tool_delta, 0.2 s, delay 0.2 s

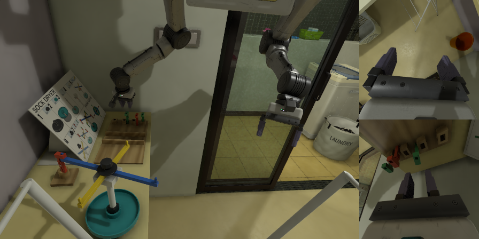R -236 516 948, 5 94 33, -99 0 15, 28. L 339 371 524, -21 87 -45, -80 11 59, 94. Base. Camera 645, 4 53 85, 100 -8 0

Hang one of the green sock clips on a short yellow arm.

R503500512500500500500 L500500500 B500500500
